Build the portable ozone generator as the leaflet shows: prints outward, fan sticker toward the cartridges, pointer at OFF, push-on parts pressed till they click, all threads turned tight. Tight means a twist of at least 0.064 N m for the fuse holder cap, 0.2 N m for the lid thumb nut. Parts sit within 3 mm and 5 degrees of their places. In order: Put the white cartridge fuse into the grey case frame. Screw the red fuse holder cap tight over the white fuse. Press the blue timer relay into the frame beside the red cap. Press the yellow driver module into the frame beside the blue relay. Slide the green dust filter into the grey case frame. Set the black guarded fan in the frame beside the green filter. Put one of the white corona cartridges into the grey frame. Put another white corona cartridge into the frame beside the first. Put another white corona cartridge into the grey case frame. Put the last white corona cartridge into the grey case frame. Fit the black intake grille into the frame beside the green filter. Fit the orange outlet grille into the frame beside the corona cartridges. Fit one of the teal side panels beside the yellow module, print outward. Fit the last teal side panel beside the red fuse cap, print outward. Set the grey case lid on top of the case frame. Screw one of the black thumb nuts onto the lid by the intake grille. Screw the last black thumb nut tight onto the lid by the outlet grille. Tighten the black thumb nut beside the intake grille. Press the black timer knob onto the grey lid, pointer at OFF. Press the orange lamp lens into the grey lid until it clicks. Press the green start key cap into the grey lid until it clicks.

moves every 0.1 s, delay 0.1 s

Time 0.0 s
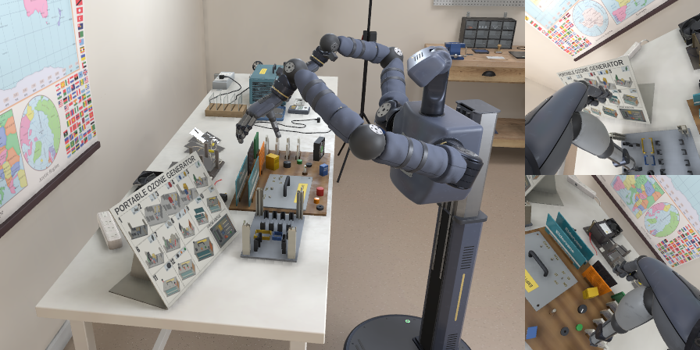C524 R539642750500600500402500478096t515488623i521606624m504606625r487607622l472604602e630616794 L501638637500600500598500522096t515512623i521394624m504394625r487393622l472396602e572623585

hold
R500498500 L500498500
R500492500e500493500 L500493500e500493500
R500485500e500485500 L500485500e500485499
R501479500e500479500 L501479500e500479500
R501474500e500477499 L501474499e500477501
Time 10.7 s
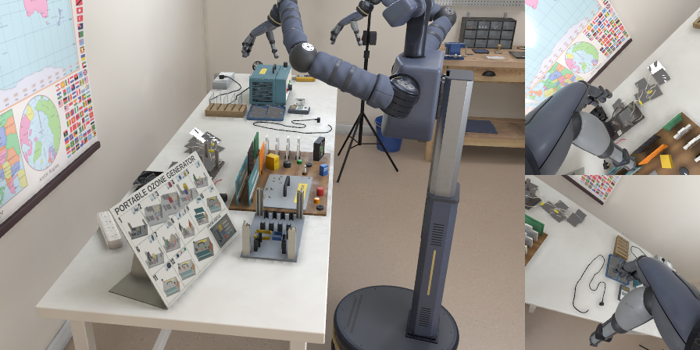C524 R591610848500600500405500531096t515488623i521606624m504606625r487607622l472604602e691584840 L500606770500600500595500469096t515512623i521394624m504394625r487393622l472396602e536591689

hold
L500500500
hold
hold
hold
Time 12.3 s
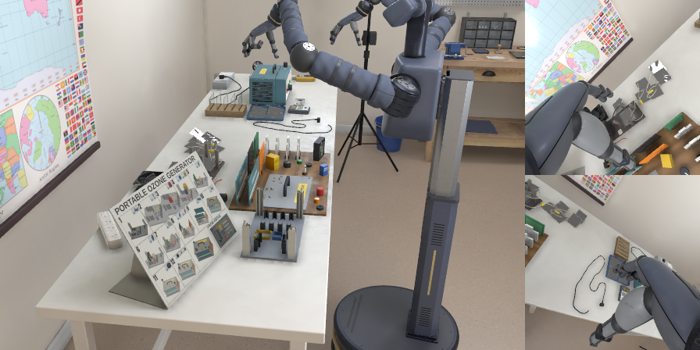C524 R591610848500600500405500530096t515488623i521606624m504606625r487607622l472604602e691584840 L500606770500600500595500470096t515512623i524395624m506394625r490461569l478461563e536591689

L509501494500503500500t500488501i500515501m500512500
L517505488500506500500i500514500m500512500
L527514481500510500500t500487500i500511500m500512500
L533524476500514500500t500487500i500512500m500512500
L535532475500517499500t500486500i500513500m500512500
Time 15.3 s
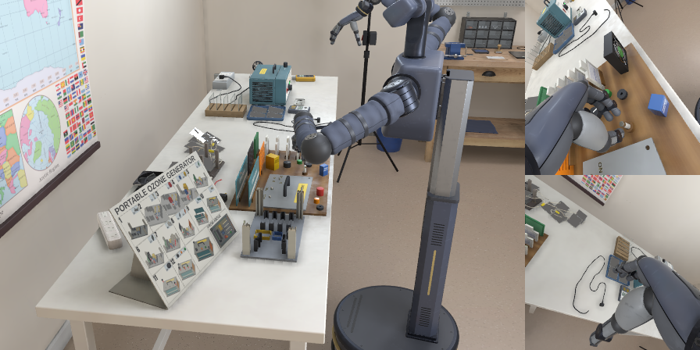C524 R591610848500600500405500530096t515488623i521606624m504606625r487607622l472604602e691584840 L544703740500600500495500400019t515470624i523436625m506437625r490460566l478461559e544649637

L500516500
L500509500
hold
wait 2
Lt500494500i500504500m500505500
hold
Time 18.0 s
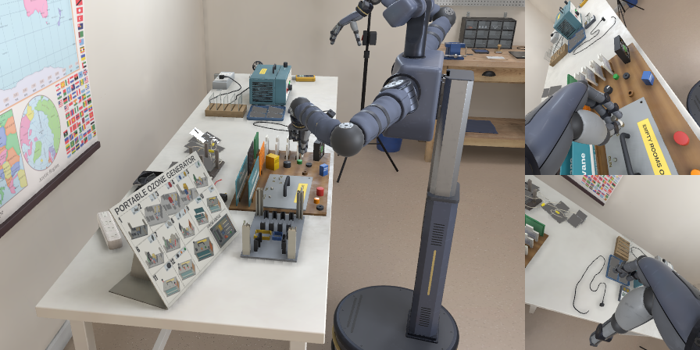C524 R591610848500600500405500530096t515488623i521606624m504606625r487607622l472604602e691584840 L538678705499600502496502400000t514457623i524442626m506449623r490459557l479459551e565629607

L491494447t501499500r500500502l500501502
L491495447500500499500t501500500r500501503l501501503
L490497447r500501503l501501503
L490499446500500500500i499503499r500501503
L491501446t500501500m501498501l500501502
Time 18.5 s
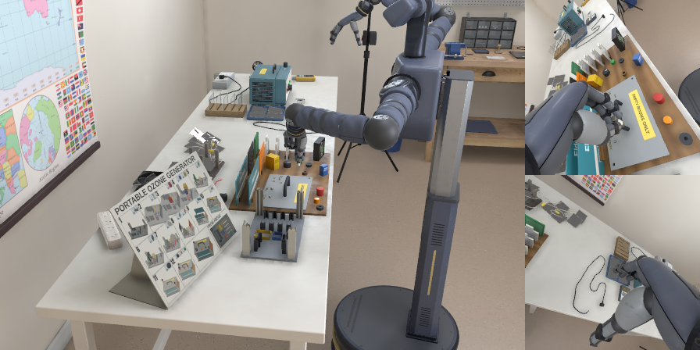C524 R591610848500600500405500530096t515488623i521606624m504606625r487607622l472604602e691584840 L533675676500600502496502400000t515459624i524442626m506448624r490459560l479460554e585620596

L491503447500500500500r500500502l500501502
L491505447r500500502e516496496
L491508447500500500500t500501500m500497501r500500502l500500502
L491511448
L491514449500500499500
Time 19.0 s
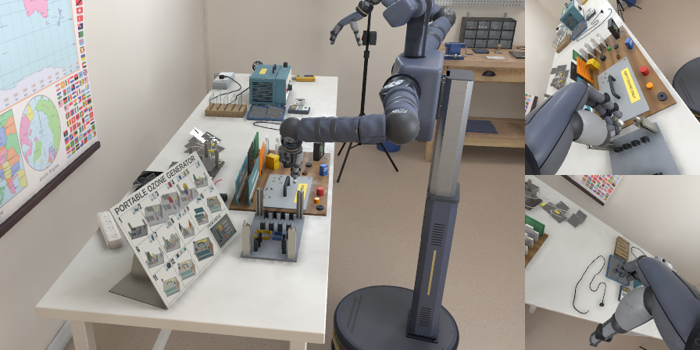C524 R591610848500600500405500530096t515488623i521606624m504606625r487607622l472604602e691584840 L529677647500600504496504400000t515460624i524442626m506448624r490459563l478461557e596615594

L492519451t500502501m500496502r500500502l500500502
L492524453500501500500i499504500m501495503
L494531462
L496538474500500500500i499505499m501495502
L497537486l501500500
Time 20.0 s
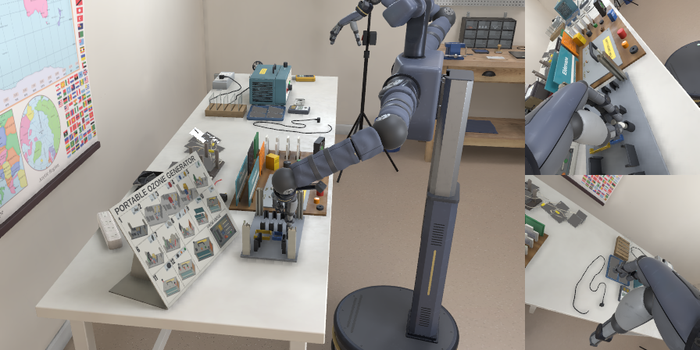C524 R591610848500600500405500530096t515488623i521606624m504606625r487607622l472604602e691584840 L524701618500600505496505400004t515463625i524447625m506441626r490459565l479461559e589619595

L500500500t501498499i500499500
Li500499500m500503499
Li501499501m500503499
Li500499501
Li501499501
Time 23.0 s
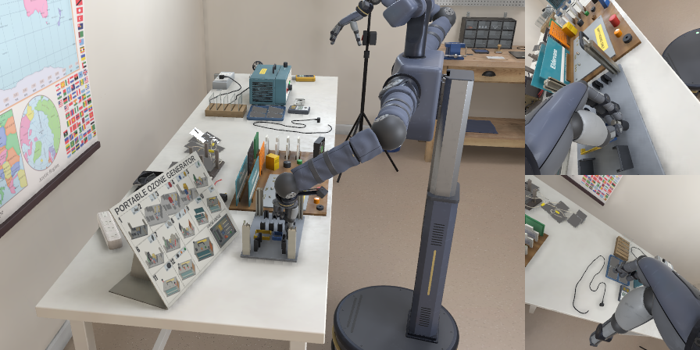C524 R591610848500600500405500530096t515488623i521606624m504606625r487607622l472604602e691584840 L524708620498600498497498400003t515463624i524444625m506445625r490459565l479461559e588620595

Lt499502499i500494500m501497499
Lt499512499i500486500m501486499
L500500500t499517499i500484500m501482499
L500498500t500515500m501481499
L500491500t501508500m499492500
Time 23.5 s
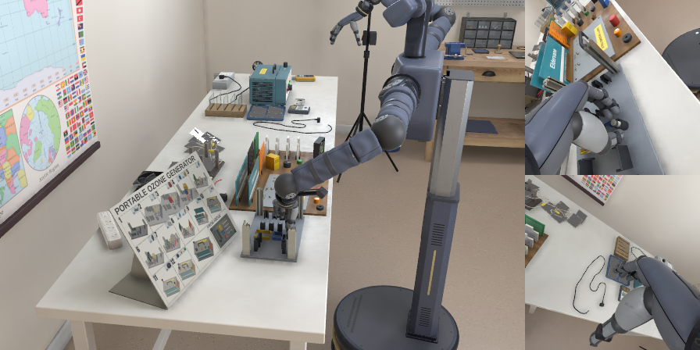C524 R591610848500600500405500530096t515488623i521606624m504606625r487607622l472604602e691584840 L524709620498600498497498400029t514475624i524431625m507431624r490459565l479461559e588620595

L499483501t501502501m499499501
L495473509500502500500
L488466520500504500500m500502501
L482469531500505500500
L478475540500506499500
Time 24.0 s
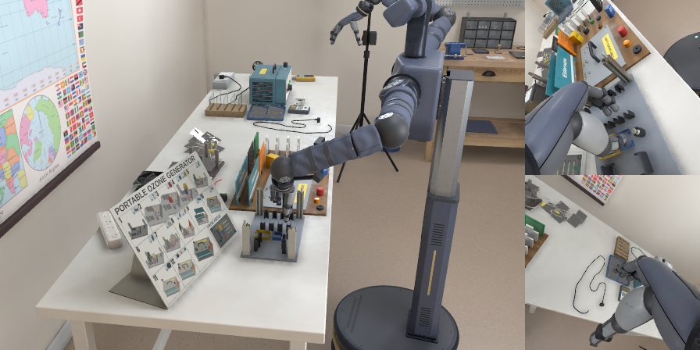C524 R591610848500600500405500530096t515488623i521606624m504606625r487607622l472604602e691584840 L521696625497600498493498400037t515479625i524428625m507427625r490459565l479461559e589619595

L478481545500506499500
L480484547501506500500
L485487549501507500500
L490489551500508500500e472508513
L497491552500509499500
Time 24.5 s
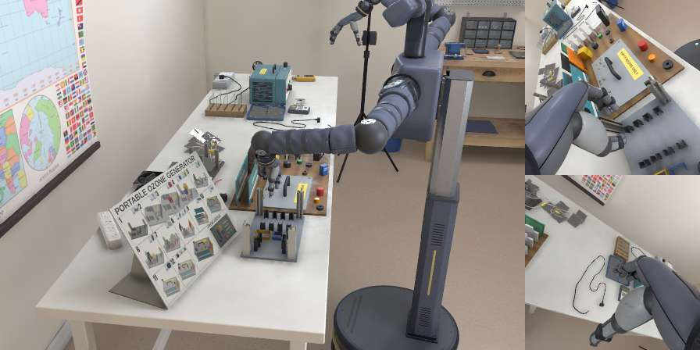C524 R591610848500600500405500530096t515488623i521606624m504606625r487607622l472604602e691584840 L511687650498600499481499402037t515479625i524428625m507427625r490459565l479461559e577625600

L504493552500509500500
L514496551501509500500
L522498547501510499500
L532501542501509499500
L538503537501508500500
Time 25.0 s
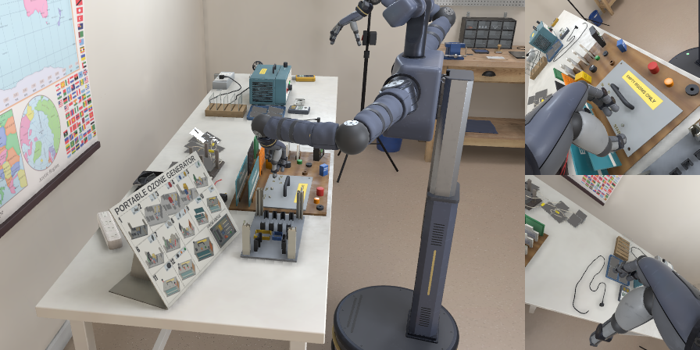C524 R591610848500600500405500530096t515488623i521606624m504606625r487607622l472604602e691584840 L517684677499600499464499407037t515479625i524428625m507427625r490459565l479461559e566628606

L543505531501508500500
L545508526500508499500
L547511521500506499500
L548513518501505499500e504500498
L545518514501505499500e503500498
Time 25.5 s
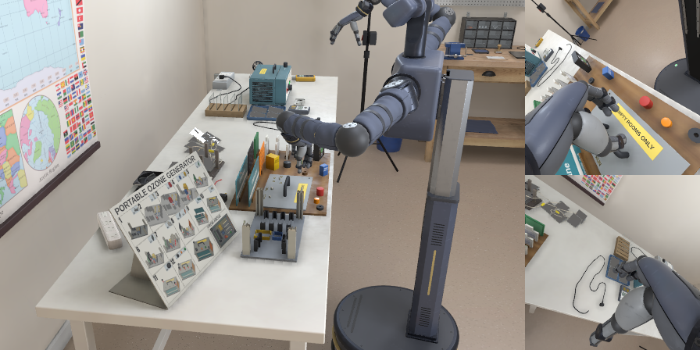C524 R591610848500600500405500530096t515488623i521606624m504606625r487607622l472604602e691584840 L541689692499600499452499412037t515479625i524428625m507427625r490459565l479461559e566630606

L538521511501505500500
L525520506
L512517503500502500500
L504510501
L500503500
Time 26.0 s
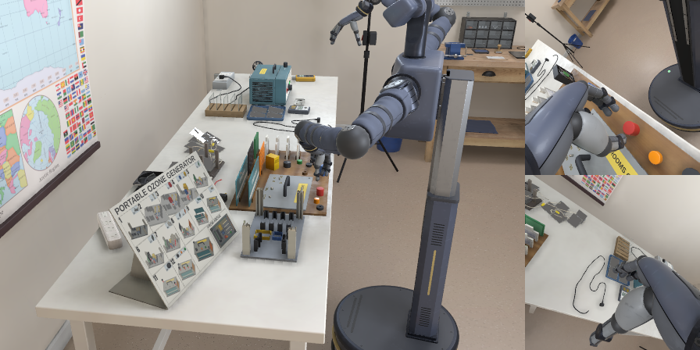C524 R591610848500600500405500530096t515488623i521606624m504606625r487607622l472604602e691584840 L555699696500600500446499416037t515479625i524428625m507427625r490459565l479461559e566631606

hold
hold
L500510500
L500520499
L500525499
L499525500
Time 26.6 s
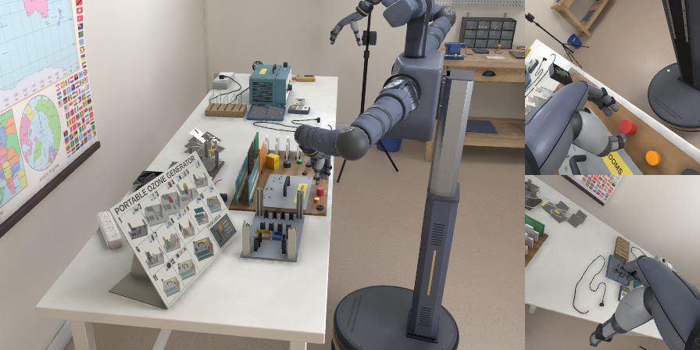C524 R591610848500600500405500530096t515488623i521606624m504606625r487607622l472604602e691584840 L555703696500600500446500416037t515479625i524428625m507427625r490459565l479461559e566633607

L500522500
L500516500
L500508500
hold
L500500500
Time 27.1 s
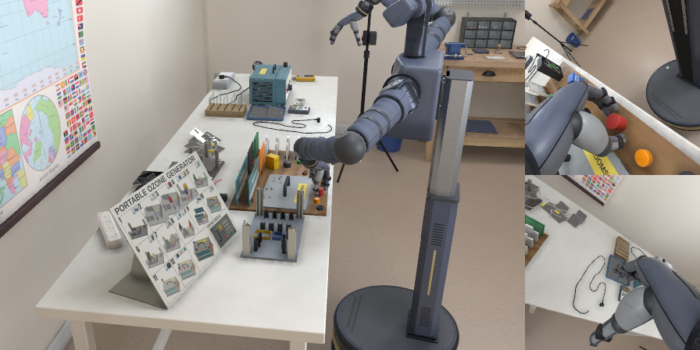C524 R591610848500600500405500530096t515488623i521606624m504606625r487607622l472604602e691584840 L555713696500600500446500416037t515479625i524428625m507427625r490459565l479461559e565637609

hold
Lt500495500i500504500m500504500
Lt500494500m500505500
Li500504500
Lt500495500i500504500m500505500
Lt500495500i500504500m500505500
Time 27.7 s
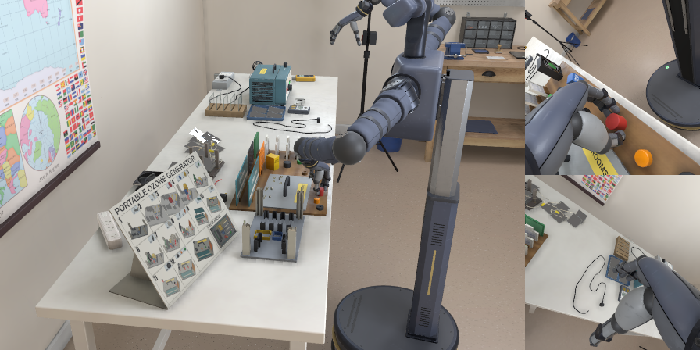C524 R591610848500600500405500530096t515488623i521606624m504606625r487607622l472604602e691584840 L555713696500600500446500416027t515474625i524432625m507432625r490459565l479461559e565637609

Lt500495500i500504500m500505500
Lt500500499i500505500m499500500
Lt500497499i500501500m500501499
Lt501492498i500501499m500503499l500500499
Lt501487497i499502499m500505498r500500497l500500497
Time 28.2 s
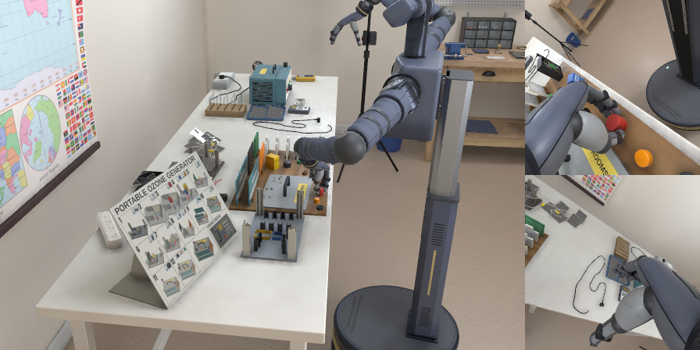C524 R591610848500600500405500530096t515488623i521606624m504606625r487607622l472604602e691584840 L555713696500600500446500416022t515472624i524435626m506434625r490459565l479461559e565637609

L500499500t501490498
L500492499500499499500t500492498i499504499r500500497
L497483499500496500500r500500497l501499498
L489473497500491500500l501499498
L479467495500486500500r500500497l501499498
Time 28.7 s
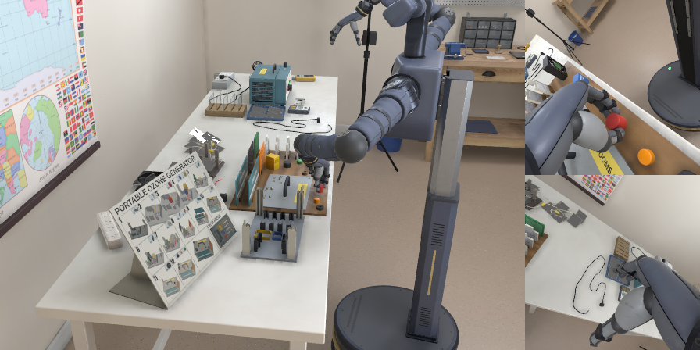C524 R591610848500600500405500530096t515488623i521606624m504606625r487607622l472604602e691584840 L554708696500600500450500414020t515470624i523435625m506435625r490459561l479460556e565635608

L469468491501482500500r500500497l500500498
L462472488501481500500t500491498i500504499l500500498
L459477485500481500500r500499497l500500498
L459481484500481500500l500499498
L462484482500481500500
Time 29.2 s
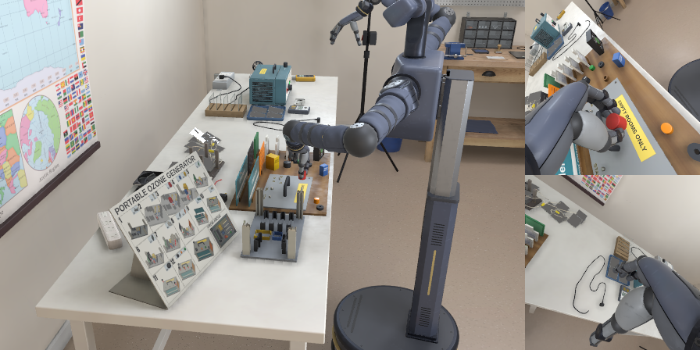C524 R591610848500600500405500530096t515488623i521606624m504606625r487607622l472604602e691584840 L535693690500600500481500402020t515470624i524435625m506435625r490459558l479460553e571629603

L465486481500481500500
L470489480500481500500r499499499l500499499
L473491478500481500500
L476492476500481501500
L479493475500481501500
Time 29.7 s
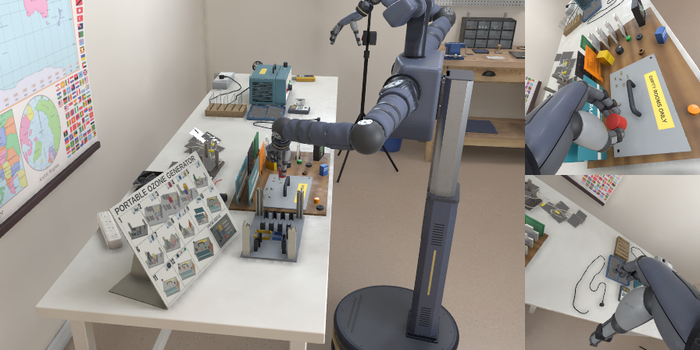C524 R591610848500600500405500530096t515488623i521606624m504606625r487607622l472604602e691584840 L518686679501600501516501401020t515470624i524435625m506435625r490458556l478458551e575625601

L483494474500481500500t500490497i499505498m500506498r500499500
L486495472500481500500i499505499
L489497470500481500500
L492498469500481500500
L497499467500481501500
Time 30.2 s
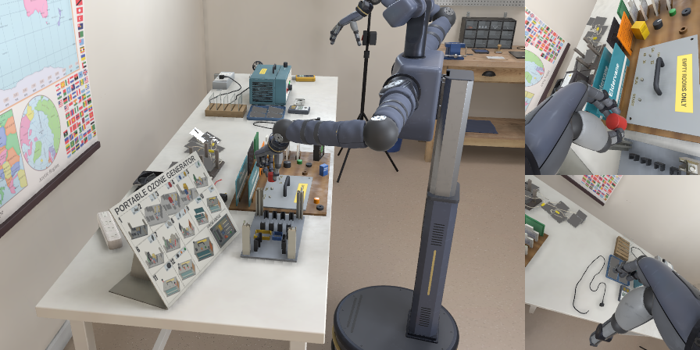C524 R591610848500600500405500530096t515488623i521606624m504606625r487607622l472604602e691584840 L510684664500600501550501413020t515470624i524435625m506435625r490457556l478458551e583621597

L501499465499481501500
L504500463499481500500e526489493
L507502461500481500500e529489494
L512505458500481501500e532489495
L517508455500481500500e535487496
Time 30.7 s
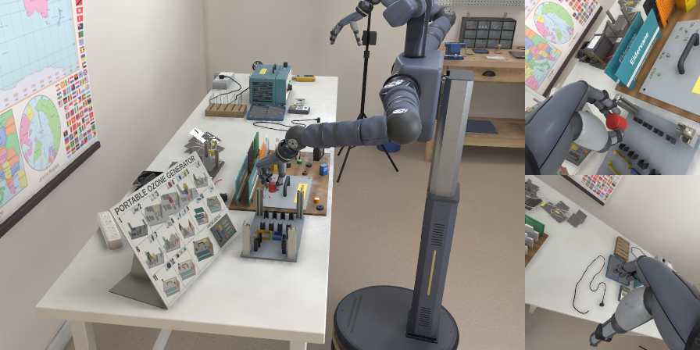C524 R591610848500600500405500530096t515488623i521606624m504606625r487607622l472604602e691584840 L512684644499600501577501437020t515470624i524435625m506435625r490457556l478458551e597615593

L521511453500482500500e535485498
L523516455500482500500e531485500
L520524464500484500500e519487501
L516530474500487500500
L509529486499492500500
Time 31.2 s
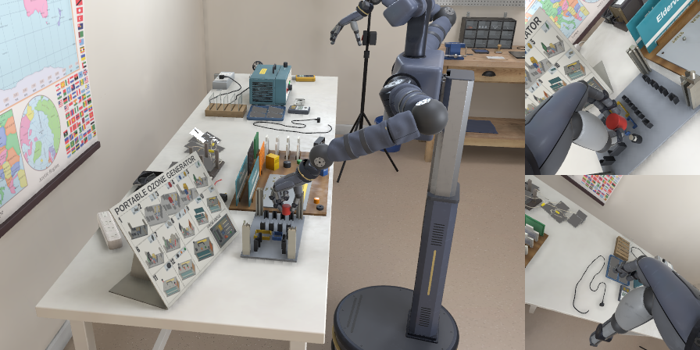C524 R591610848500600500405500530096t515488623i521606624m504606625r487607622l472604602e691584840 L523693622498600501594502465020t515470624i524435625m506435625r490457556l478458551e613608593

L502522495
L500512500
L500504500
hold
hold
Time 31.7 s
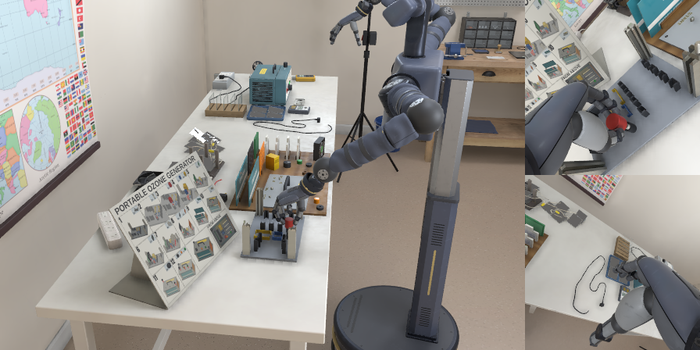C524 R591610848500600500405500530096t515488623i521606624m504606625r487607622l472604602e691584840 L524701619498600500595502469020t515470624i524435625m506435625r490457556l478458551e610608593

L500500500501500498500
L499501501502500497500
L499502501502500497500
L500501501502500497500
hold
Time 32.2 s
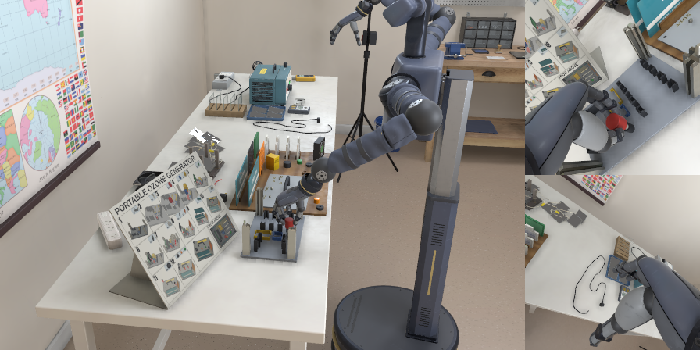C524 R591610848500600500405500530096t515488623i521606624m504606625r487607622l472604602e691584840 L524702620502600503595499469020t515470624i524435625m506435625r490457556l478458551e609608593

hold
hold
L500503500
L500506500500500499500
L500507500
L500506500
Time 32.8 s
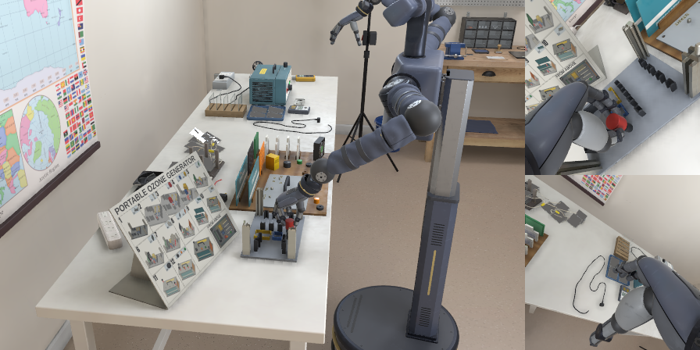C524 R591610848500600500405500530096t515488623i521606624m504606625r487607622l472604602e691584840 L524703620504600503595497469020t515470624i524435625m506435625r490457556l478458551e608609593

L500506500
L500506500
L500506500
L500506500
hold
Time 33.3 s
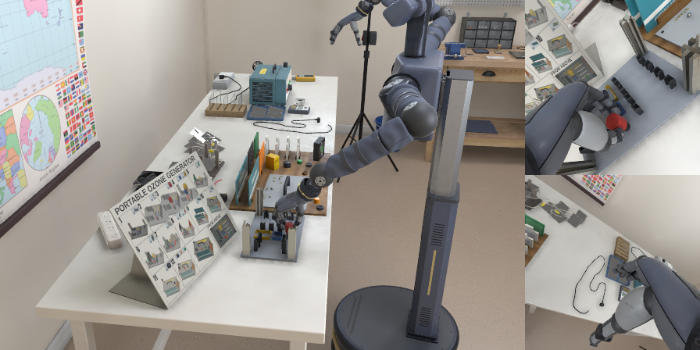C524 R591610848500600500405500530096t515488623i521606624m504606625r487607622l472604602e691584840 L524706620504600503595497469020t515470624i524435625m506435625r490457556l478458551e606610593

hold
hold
L500500499500509500500e503510499
L500500499500519500500
L500500500500526500500i499505498
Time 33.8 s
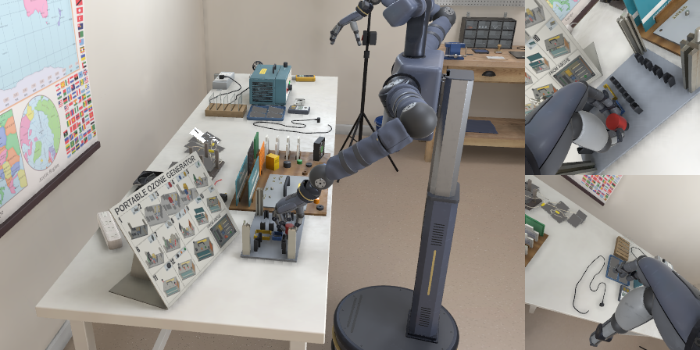C524 R591610848500600500405500530096t515488623i521606624m504606625r487607622l472604602e691584840 L524707620504600503593497465020t515470624i524435625m506435625r490457556l478458551e606612593

L500501500500532499500t500489497
L500500500500537500500
L501500500500543500500
L501500500500549500500
L500500500500552500500
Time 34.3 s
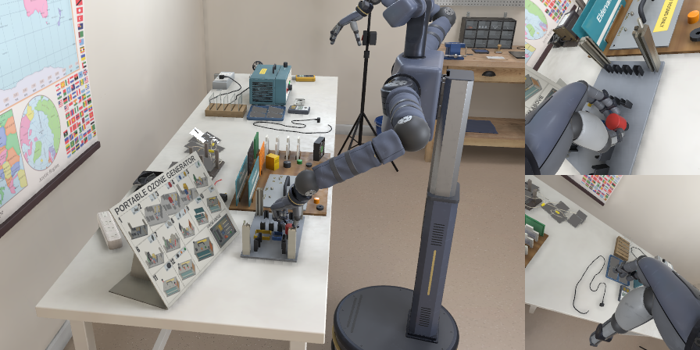C524 R591610848500600500405500530096t515488623i521606624m504606625r487607622l472604602e691584840 L524707620505600500555497417020t515470624i523435625m506435625r490457556l478458551e601620593

L500500500500553500500
L501500500500553500500
L501500500499553499500
L501500500499553499500
L501500500499553499500e468500515
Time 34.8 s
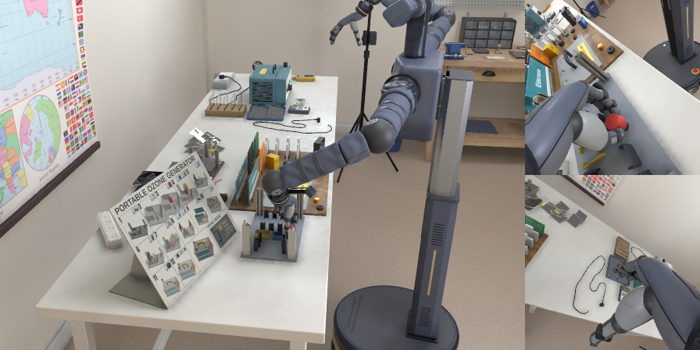C524 R591610848500600500405500530096t515488623i521606624m504606625r487607622l472604602e691584840 L524707619503600496462497407020t515470624i523436625m506435625r490457556l478458551e579624599

L501500499500553500500
L501500499500553500500
L501500499499553500500
L500500499499552499500
L500500499499537499500
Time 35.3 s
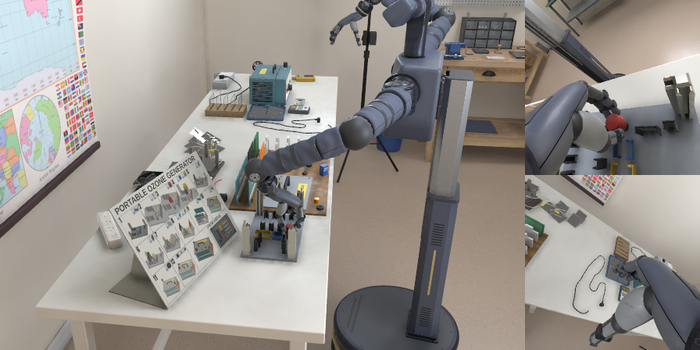C524 R591610848500600500405500530096t515488623i521606624m504606625r487607622l472604602e691584840 L524707620498600495402497481020t515471624i523436624m506435625r490457556l478458551e567624605

L501500499500516500500
L501499499
hold
Lt501489498i500503500
L500500500500500500500t500495499i500501500m500502500
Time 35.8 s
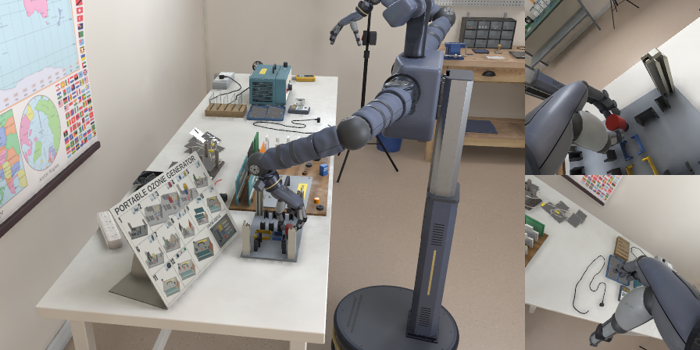C524 R591610848500600500405500530096t515488623i521606624m504606625r487607622l472604602e691584840 L524707619497600496401497515020t514471624i523436624m506436625r490457556l478458551e566624606

Lt500501500i500499500m500499500
L501500499500493500500t500502500i500498500m500498500
L500500499501481500500t500503500i500497500m500497500
L500500500502467499500t500503500i500496500m500496500
L500500500503456499500t501505500i500495500m500495500r500501502l500501501e506499496
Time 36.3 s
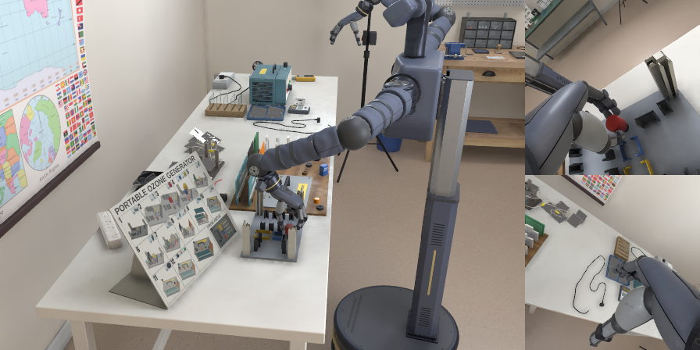C524 R591610848500600500405500530096t515488623i521606624m504606625r487607622l472604602e691584840 L524707619498600496400498503025t514474625i524434625m506434625r490457556l478458551e566625606

L500499500503449500500r500500504l501502505
L500499500502447500500i500497500r500501504l500502503
L501499500502447500500m500499500r500502506l501502506
L500499500501448501500r500502505
L500499500500448501500r500500503l501501504
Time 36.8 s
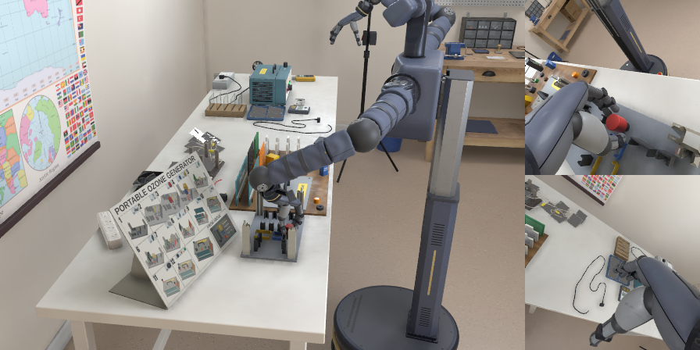C524 R591610848500600500405500530096t515488623i521606624m504606625r487607622l472604602e691584840 L524707620501600499436500423034t515478625i524429625m506429625r490458561l478460555e574624601

L500500500500447501500r500500502
L501500500501447501500r500500502l500500501
Re500500500 L501499500501447501500l500500501e547494488
L501499501500448501500
L500500502500449501500
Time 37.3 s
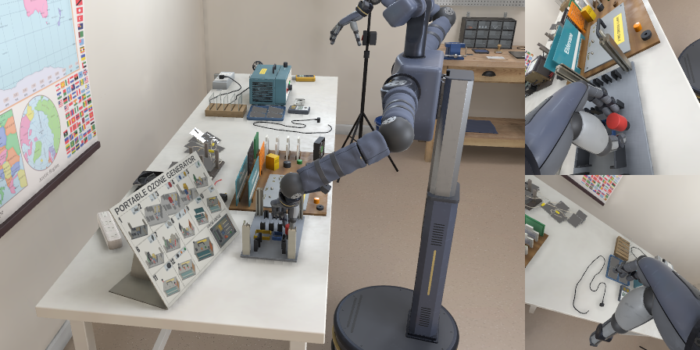C524 R591610848500600500405500530096t515488623i521606624m504606625r487607622l472604602e691584840 L524707619501600500528499404035t515478625i524429625m506428625r490459566l479461559e595621594

L500499501500458501500
L500499501500471501500
L500500501500479501500
L500500500500482501500
L500500500500482501500
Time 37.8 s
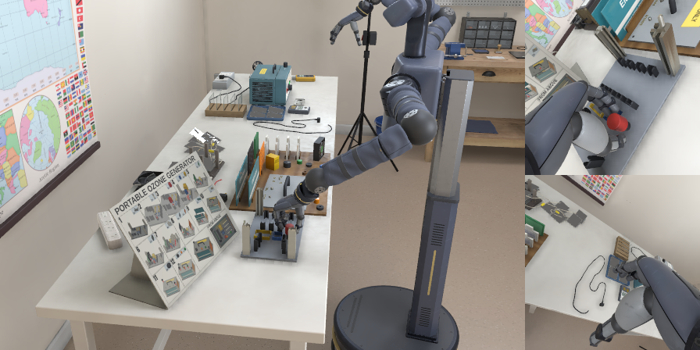C524 R591610848500600500405500530096t515488623i521606624m504606625r487607622l472604602e691584840 L524707619501600500582499443035t515478625i524429625m506428625r490459566l479461560e607615592

L500500500500482500500e492481503
L500499501500484500500e492485503
L500499502500485500500
L500500501500486500500
L500500499500486500500
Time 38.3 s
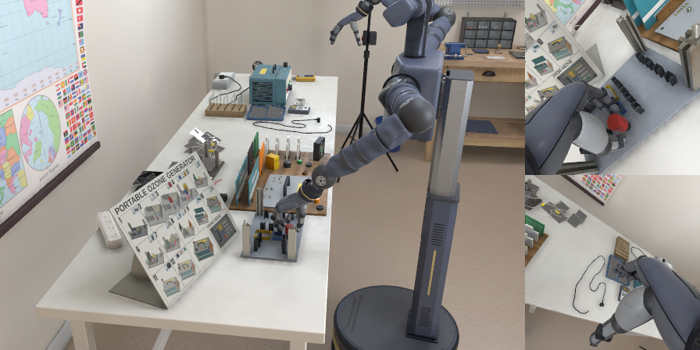C524 R591610848500600500405500530096t515488623i521606624m504606625r487607622l472604602e691584840 L524707620500600500596500471035t515478625i524429625m506428625r490459566l479461560e604607593

L500500499500486500500
L500500500500486500500
L500500500500487500500
L499500500500484500500
L500500500500472500500
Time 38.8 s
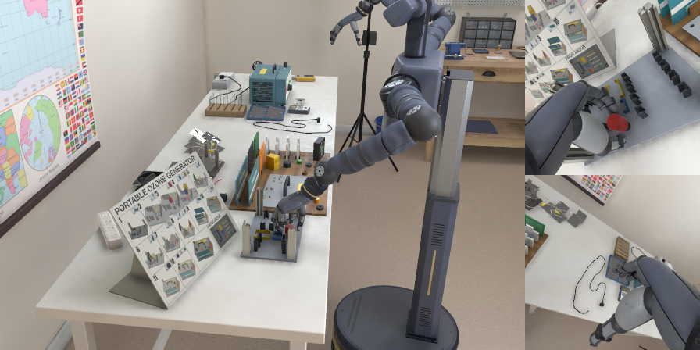C524 R591610848500600500405500530096t515488623i521606624m504606625r487607622l472604602e691584840 L524707620500600500600500495035t515478625i524429625m506428625r490459566l479461560e609613592

L500500501500460500500
L499499500500452500500
L499499500499449500500
L499500501499456500500
L500501501499467500500
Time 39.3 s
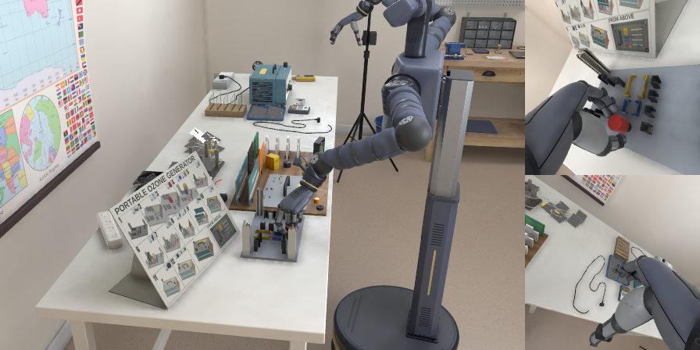C524 R591610848500600500405500530096t515488623i521606624m504606625r487607622l472604602e691584840 L524707619500600500578500563035t515478625i524429625m506428625r490459566l479461560e601620593

L501501500500481499500
L501500500500492499500
hold
hold
Lt500496499i500501500m500502500
